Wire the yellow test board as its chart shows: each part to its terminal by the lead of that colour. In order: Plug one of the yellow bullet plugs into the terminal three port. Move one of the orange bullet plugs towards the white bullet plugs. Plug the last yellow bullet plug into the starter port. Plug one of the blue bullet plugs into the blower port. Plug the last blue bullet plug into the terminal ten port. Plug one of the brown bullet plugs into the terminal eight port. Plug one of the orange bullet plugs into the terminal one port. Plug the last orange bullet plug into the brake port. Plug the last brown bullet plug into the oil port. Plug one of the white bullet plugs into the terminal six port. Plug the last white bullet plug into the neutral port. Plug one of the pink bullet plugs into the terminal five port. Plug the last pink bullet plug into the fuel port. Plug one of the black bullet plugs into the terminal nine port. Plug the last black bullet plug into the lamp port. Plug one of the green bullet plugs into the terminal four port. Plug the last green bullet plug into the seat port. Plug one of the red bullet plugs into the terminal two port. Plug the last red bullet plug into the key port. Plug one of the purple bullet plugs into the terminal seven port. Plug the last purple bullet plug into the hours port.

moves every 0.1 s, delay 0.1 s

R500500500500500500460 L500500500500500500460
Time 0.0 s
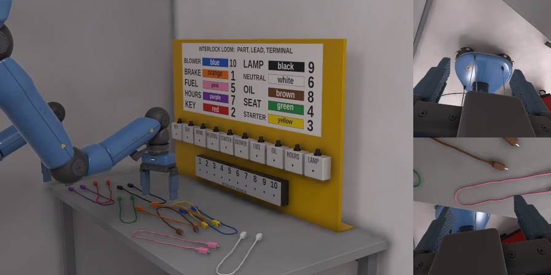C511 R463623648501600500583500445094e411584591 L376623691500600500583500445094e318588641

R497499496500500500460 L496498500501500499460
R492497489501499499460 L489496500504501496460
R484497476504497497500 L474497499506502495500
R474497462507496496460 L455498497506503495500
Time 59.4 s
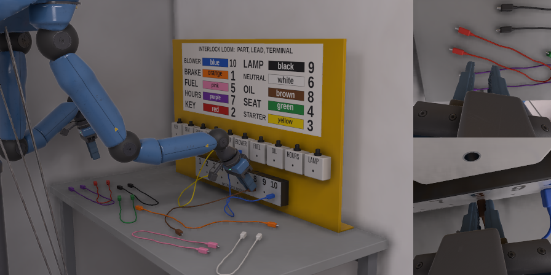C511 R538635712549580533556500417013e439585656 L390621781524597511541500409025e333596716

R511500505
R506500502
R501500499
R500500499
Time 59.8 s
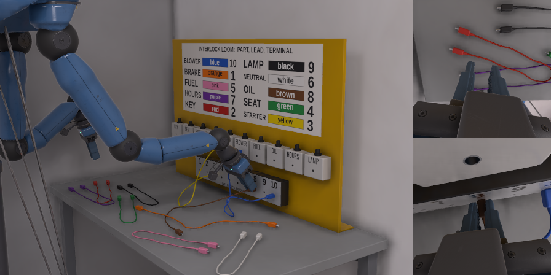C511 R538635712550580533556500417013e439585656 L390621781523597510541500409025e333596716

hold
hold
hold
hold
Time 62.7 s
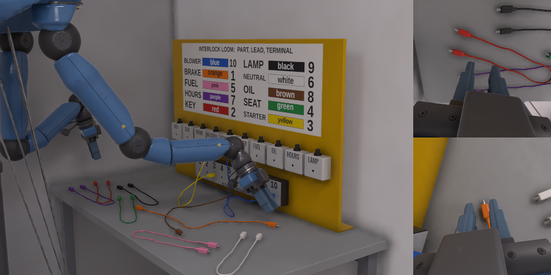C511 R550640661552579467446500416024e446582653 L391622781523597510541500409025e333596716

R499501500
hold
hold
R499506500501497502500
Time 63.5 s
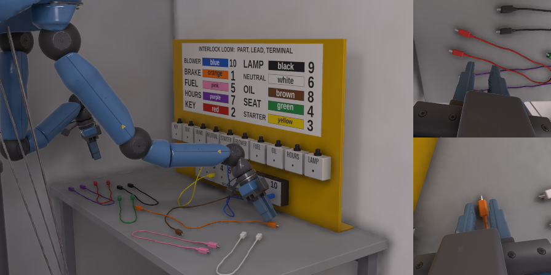C511 R549647661550582472451500413024e446582652 L390622781523597510541500409025e333596716

hold
hold
hold
R499499500500500500476
hold
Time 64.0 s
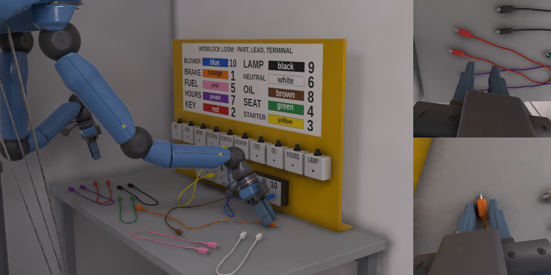C511 R549649662549583474453500412024e447581651 L390622781523597510541500409025e333596716

R500500500
hold
hold
hold
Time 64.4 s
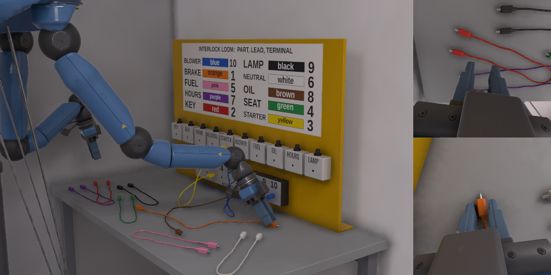C511 R549649662549583474453500412014e447582651 L390622781523597510541500409025e333596716

hold
hold
R497496499
R492488497
R483477495
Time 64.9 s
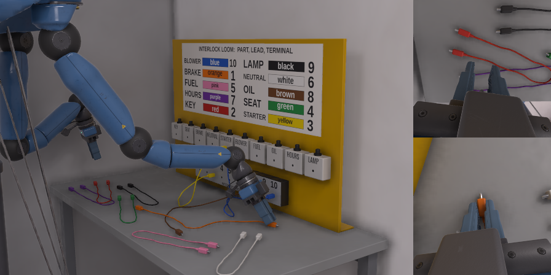C511 R549648661549583474453500412013e446582651 L390622781523597510541500409025e333596716

R474464491
R467455489500499500500
R464450488499497500500
R462451493499494500500
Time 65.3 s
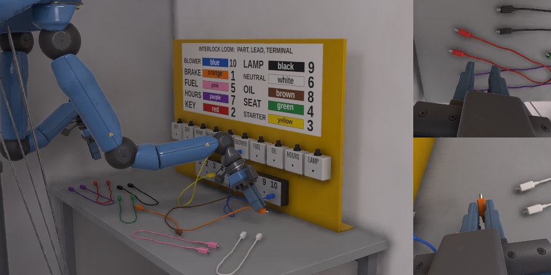C511 R538633658550583475454501411013e434589647 L391622781523597510541500409025e333596716

R458456505499492500500
R457467522499491500500
R458482539499489500500
R460494550500488500500
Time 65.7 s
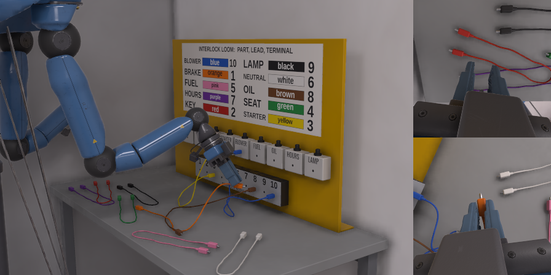C511 R520615660553582480464500407013e420594644 L390622781523597510541500409025e333596716

R462501555500487499500
R464504557500485499500
R464505558500484499500
R464505559500484500500
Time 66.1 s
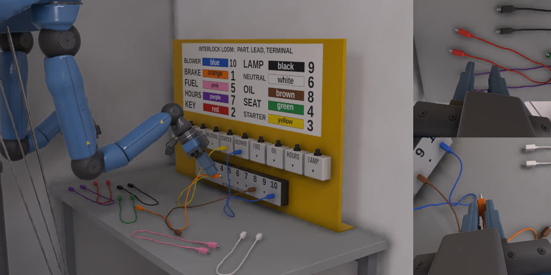C511 R503614684557581490483500401013e411596644 L390622781523597510541500409025e333596716

R464505559500484500500
R465505559501484499500
R464505559501484499500
R464505559501484499500
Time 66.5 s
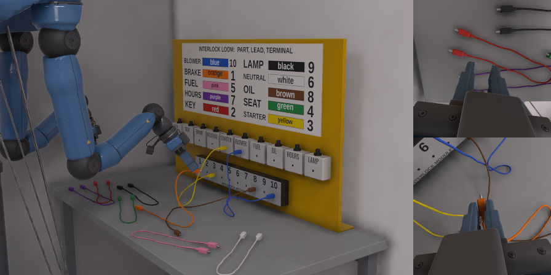C511 R487616709559581504507500400013e408596647 L390622781523597510541500409025e333596716

R464505559501484499500
R464505559500484500500
R464506560500485500500
R469508562501486500500
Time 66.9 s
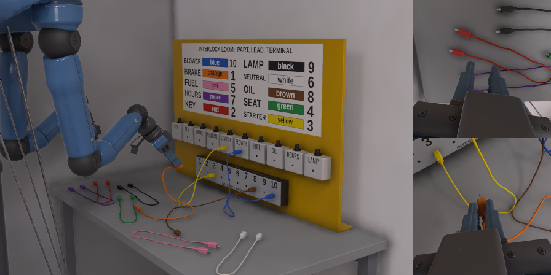C511 R471618734558580518530499405013e407594654 L390622781523597510541500409025e333596716

R476510564501487500500
R492514561501488500500
R517520553501490500500
R537524543501492500500
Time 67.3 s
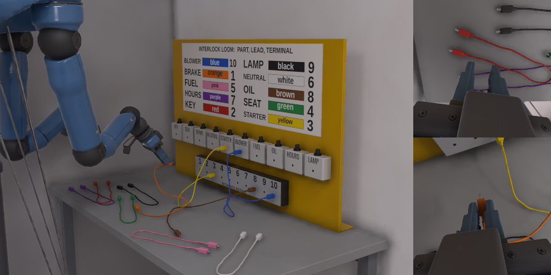C511 R462622761554579529548500412013e409590669 L390622781523597510541500409025e333596716

R545525536501494500500
R542521529
R529514519501498500500
R516507510
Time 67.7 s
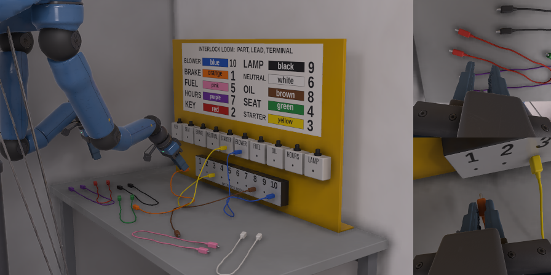C511 R479633778551579534555500417013e419580684 L391622781523597510541500409025e333596716

R507502504
hold
hold
hold
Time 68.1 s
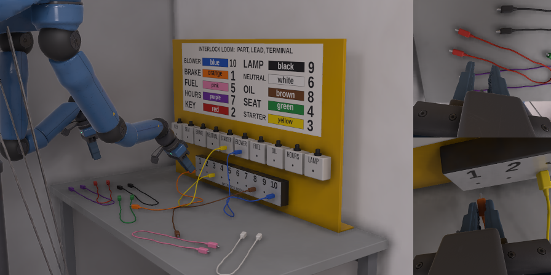C511 R483635780551579535556500417013e422576688 L390622781523597510541500409025e333596716

hold
R505500504
R510499507
R511499507500501500500
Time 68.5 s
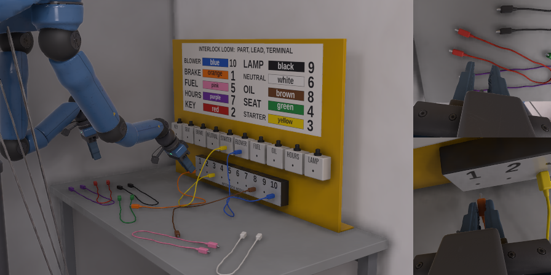C511 R484635781551579535556500417013e423575689 L390622781523597510541500409025e333596716

R510500506
R510500507
R514499508
R515499508
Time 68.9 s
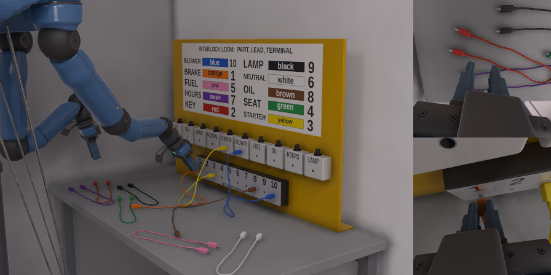C511 R487635784550579534556500417013e426570693 L390622781523597510541500409025e333596716

R516499509
hold
hold
R507499503
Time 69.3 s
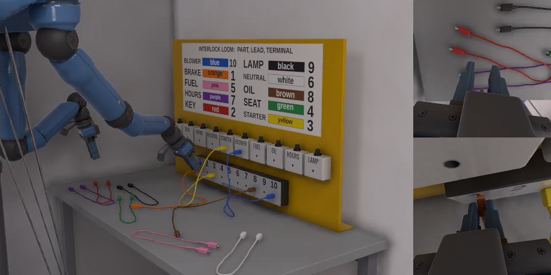C511 R489635785549581533556500417013e428566697 L389621781524597511541500409025e333596716

R502499500
R501499499
hold
hold
